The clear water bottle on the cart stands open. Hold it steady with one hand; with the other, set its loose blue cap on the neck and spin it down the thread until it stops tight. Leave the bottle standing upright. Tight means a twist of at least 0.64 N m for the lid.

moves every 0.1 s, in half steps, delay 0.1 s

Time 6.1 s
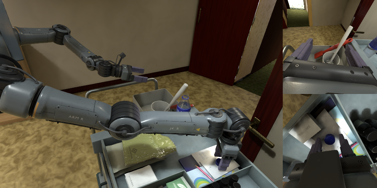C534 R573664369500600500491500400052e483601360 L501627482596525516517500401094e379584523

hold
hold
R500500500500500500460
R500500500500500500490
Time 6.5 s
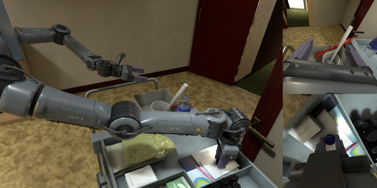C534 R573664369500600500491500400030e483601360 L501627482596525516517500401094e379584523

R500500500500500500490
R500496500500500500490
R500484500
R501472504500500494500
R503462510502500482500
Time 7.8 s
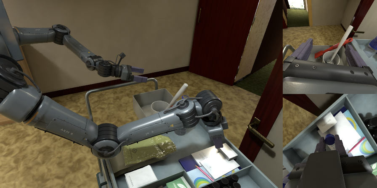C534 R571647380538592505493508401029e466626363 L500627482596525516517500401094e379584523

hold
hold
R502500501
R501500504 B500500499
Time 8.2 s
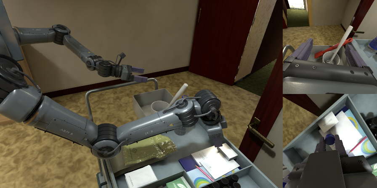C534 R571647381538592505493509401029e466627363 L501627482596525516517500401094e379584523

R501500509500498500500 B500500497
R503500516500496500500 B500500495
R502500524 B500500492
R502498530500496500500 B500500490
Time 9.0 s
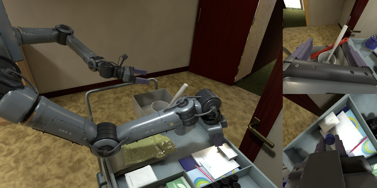C534 R571647382538592505493509401029e466625362 L504627475596525512512500401094e385584522

R505500557500492500500 B500500481
R503500561500492500500 B500500479
R504500565500490500500 B500500478
R503500567500490500500 B500500478
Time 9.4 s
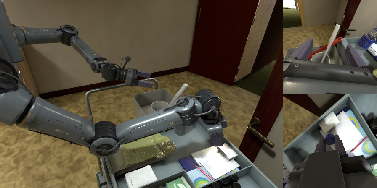C534 R571647382538592505493508401029e465622360 L509627467597525506506500400094e392584520

R503498567501490498500 B500500478
R503500567500490500500 B500500477
R505500568500492500500 B500500477
R506500566500492500500 B500500478
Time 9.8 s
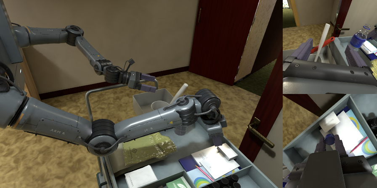C534 R571647382539592506494508401029e464618359 L513627457597525500500500400094e401584518

R504500565500490500500 B500500479
R503500561500492500500e510480519 B500500479
R503500556500492500500 B500500480
R502498552502492501500 B500500482
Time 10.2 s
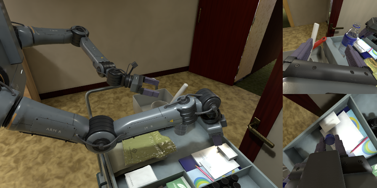C534 R571647382538592505494508401029e464613357 L517627446597525493492500400094e409584515

R501500549502494501500 B500500484
R503500544500494500500 B500500485
R503500537500494500500 B500500487
R502500530500496500500 B500500490
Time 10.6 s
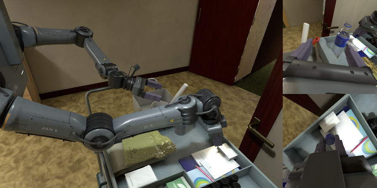C534 R571647382538592505494508401029e463609357 L519627437596525488487500401094e415584512

R500502523 B500500492
R501500515501498498500 B500500494
R501498509
hold
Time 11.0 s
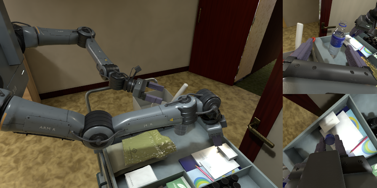C534 R571647382539592505493509401029e463607356 L520627433596525485484500401094e418584511

hold
hold
hold
R499494502500500500504 L504502495
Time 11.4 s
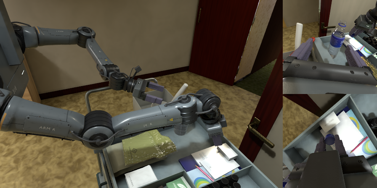C534 R571647382539592506494509401029e463607356 L520627433596525485484500401094e418584511

R496486505 L510504489
R494472511 L520508480
R490462516497492501500 L527514472
R486452520482458502500 L531516467
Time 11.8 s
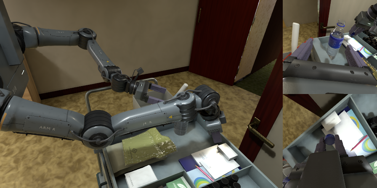C534 R570644383539592506494509401029e463607357 L523628431596525485484500401094e420585508

R484446520468422505500 L531516467
R484444520463406508500 L534514470
R484444522465404508500 L537514475500500500497
R481446523468402507500 L539514480
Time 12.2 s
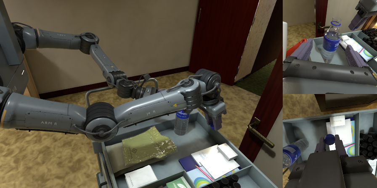C534 R567631389532595505551487415029e466601358 L531632423596525485484500401094e425588499

R482446521469402508500 L541516487500500500494
R482446521471402509500 L542516490
R482444525474402507500 L543514492500500500496
R478450530478400509500 L543514494
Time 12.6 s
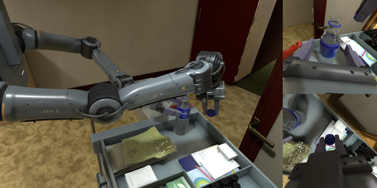C534 R563620393525597503592478468029e470585360 L539635420596525485484500401088e428591490

R475454533479400510500 L541516494
R471460538479400510500 L536512494
R467468543482400508500e492458529 L529510496
R465480549486398510500e492492529 L518508498
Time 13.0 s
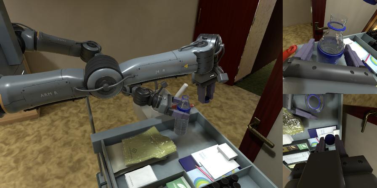C534 R557609401515599502583487554029e471565364 L549638419596525485484500401084e430593481

R463490550488398510500e491500531 L509504499500500500497
R464496551490398509500e489492530
R465502549492400510500e489496530 L502500501500500500497
R470504542495414509500e490504526 L500500500
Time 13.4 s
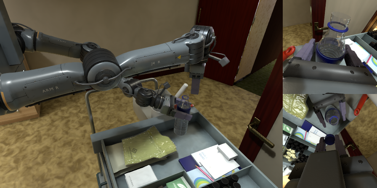C534 R548607413506600501521498598029e468563371 L551639418596525485484500401081e431594478

R477504534497432508500e490500522
R484504522498454506500 Le502500501
R491500512499474502500 L500498500500500500494
R498498506500488500500
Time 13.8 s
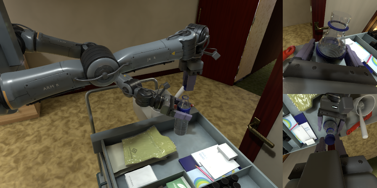C534 R544608419500600500479500598029e466563376 L551639418596525485484500401081e431594478

L500504500500500500494
hold
R500500500500500500500 L499500502500500500494
hold
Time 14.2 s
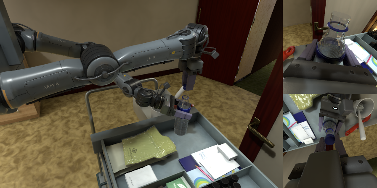C534 R543608419500600500473500596029e466562376 L551639418596524485484500401065e431594478

L500500500500500500494
hold
hold
hold
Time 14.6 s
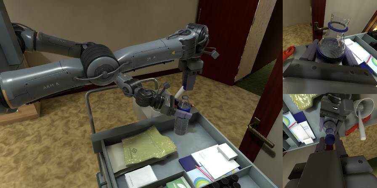C534 R543608419500600500473500596029e466562376 L551639418596524485484500401063e431594478

R500508500500488500490e502518501 L500500500500500500494
R500520500500474500500e501534503
R498530499500462500500e503528499
R497536497500456500500e504518495
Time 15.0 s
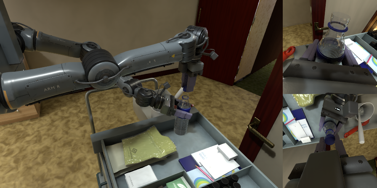C534 R543611419500600500461500592029e466566376 L551639418596525485484500401063e431593477

R499530497500464500500e503512497
R500526500500478500500
R500518500500490500500
R500512500500502500500
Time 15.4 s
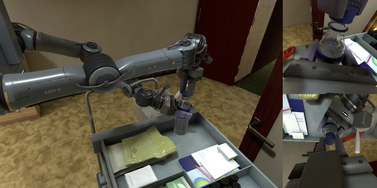C534 R543616419500600500440500580029e467569375 L551639418596525485484500401062e431593477

R500512500500526500500
R498514499500554500500e500514500
R498514499500580500500
R498514499500598500500
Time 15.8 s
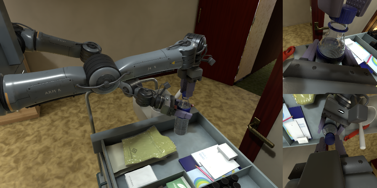C534 R543616419500600500464500593029e467569376 L551639418596525484484500401062e431594478

R498514499500604500500
R500514500500606500500
R498514499500606500500
R498514499498606499500
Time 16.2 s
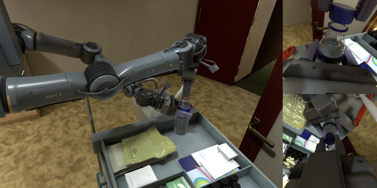C534 R543617419500600500541500591029e465576377 L551639418596525485484500401062e431594478

R498514499498606499500
R500514500500606500500
R500514500500606500500
R499514502498606499500
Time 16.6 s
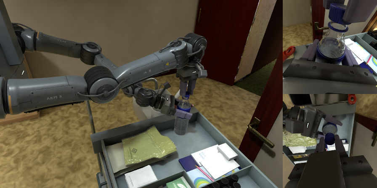C534 R543617419500600501594500535029e464581379 L551639418596525485484500401062e431594478

R499514502498606499500
R500514500500606500500e497480514
R501514498500606500500e497472514
R499514497500606500500e495466515
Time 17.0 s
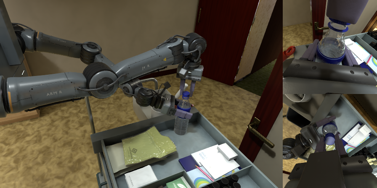C534 R543617419500600500591500458029e463578381 L552639418596525485484500401062e431594478

R498514499500606500500e497462514
R498514499497606501500e497470508
R499514497500606500500e501490504
R499514497500606500500e502504501
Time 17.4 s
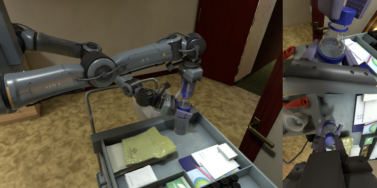C534 R543617419500600500533500406029e462569384 L552639418596525485484500401062e431594478

R498514499500606500500e502506501
R501514498500606500500e498504499
R499514497500606500500e502508501
R499514497500606500500e500510500
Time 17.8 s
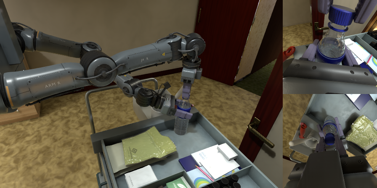C534 R543617419500600500456500410029e462569384 L552639418596525485484500401062e431593477

R498514499500606500500e500506500
R499514497500606500500e502506501
R499514497500606500500e502504501
R499514497500606500500e498508499
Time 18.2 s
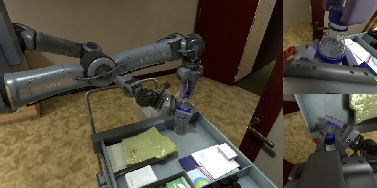C534 R543617419500600500405500468029e462569384 L552639418596525485484501401062e431594477

R499514497500606500500e500508500
R499514497500608500500e500508500
R498514499500608500500e500506500
R498514499500604500500e502506501
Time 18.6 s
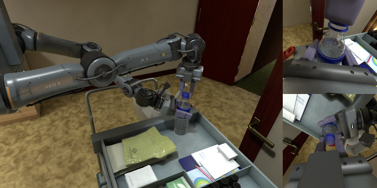C534 R543617419500600500411500546029e462569384 L551639418596524485484501401062e431594478

R499514497500594500500e499496502
R498514499500578500500e502508501
R498512499500548500500e503520499
hold
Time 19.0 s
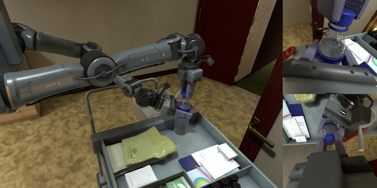C534 R543617419500600500451500587029e462569384 L551639418596524484484500401062e431594478

hold
hold
R499512497500502500512
hold
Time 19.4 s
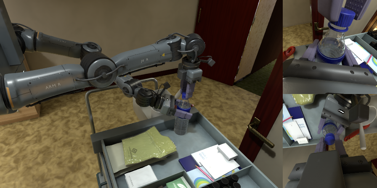C534 R543617419500600500458500591029e462570384 L551639418596524485484500401062e431594478

hold
R500510500
R502498501500496500500
R502492501500470500500
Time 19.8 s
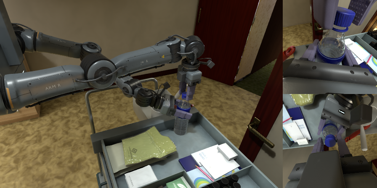C534 R543619419500600500458500591041e462571384 L551639418596524485484500401062e431594478

R502488501500440500500
R502492501500418500500
R500498500500404500500
R500500500500398500500
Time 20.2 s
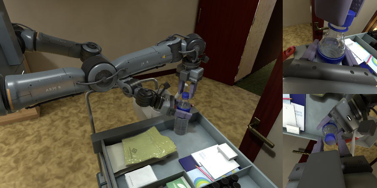C534 R543617419500600500419500559041e463573383 L551639418596525485484500401062e431594478

R500500500500398500500
R502500501500398500500
R501500498500398500500
R501500498502398501500
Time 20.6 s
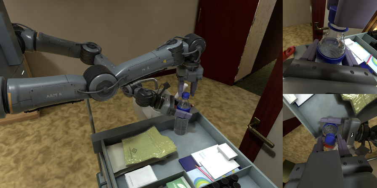C534 R543617419500600499401500484041e463580381 L551639418596525485484500401062e431594478

R500500500501398503500
R499500502500398500500e509484488
R502500501500400500500e507482492
R503498499500400500500e507474492
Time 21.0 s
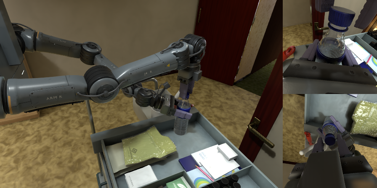C534 R543618419500600500434500425041e464580378 L551639418596524485484500401062e431594478

R499500502500398500500
R500500500502398501500
R500500500501400503500
R500498500500412500500
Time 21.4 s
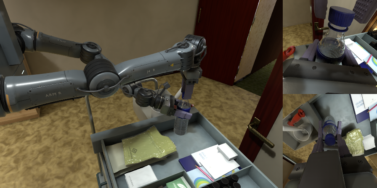C534 R543618419500600500516500401041e466573376 L551639418596524485484500401062e431594478

R500498500500428500460
R500500500500460500500e502498501
R501500498500488500500
R500502500500498500500
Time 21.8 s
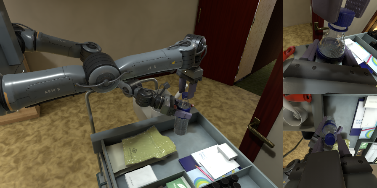C534 R543617419500600500556500417041e467568375 L551639418596525485484500401062e431594478

hold
hold
R500500500500506500500
R500500500500528500500
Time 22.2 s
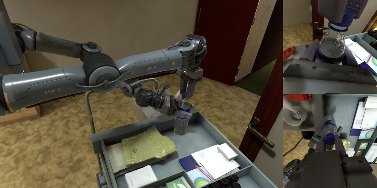C534 R543617419500600500557500418029e467569376 L551639418596525485484500401062e431594478

R500502500500554500500
R500502500500578500500
R500502500500594500500
R500502500500602500500
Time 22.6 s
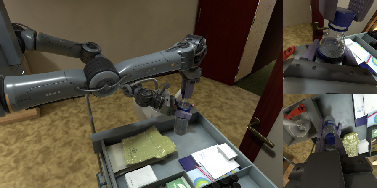C534 R543618419500600500512500401029e466572376 L551639418596524485484500401062e431594478

R502502501500602500500
R502502501500602500500
R500502500500604500500
R500502500501602498500
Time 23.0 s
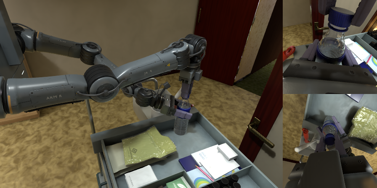C534 R543618419499600500438500421029e465579378 L551639418596525485484500401062e431594478

R500502500498602499500
R502502501500602500500
R502502501500600500500
R500502500500590500500
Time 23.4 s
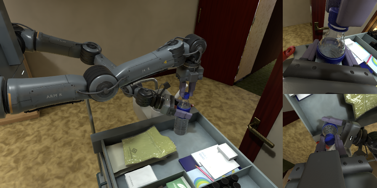C534 R543618419500600500401500489029e463580380 L551639418596525485484500401062e431594478

R500502500499578497500
R500502500498562499500e498488506
R500502500500548500500
R503502499500544500500
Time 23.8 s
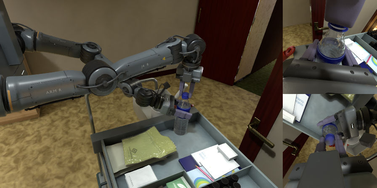C534 R543618419500600500409500542029e463576382 L551639418596525484483500401062e431594478

R500502500500546500500
R500502500501548498500
R500502500498544499500
R501502498498530499500
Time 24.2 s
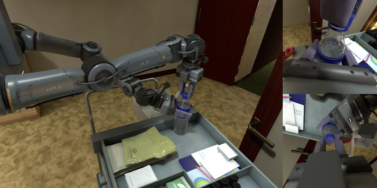C534 R543618419500600500424500565029e463573383 L551639418595525482481500402062e431593479

R501502498500516500500
hold
hold
R501502498500506500527 L501498503500494500532
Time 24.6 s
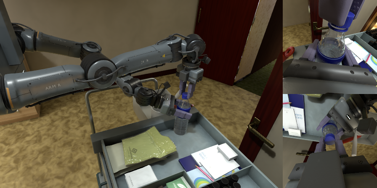C534 R543618419500600500431500573029e463571384 L551639418595525482481500402062e431593478

hold
hold
hold
hold
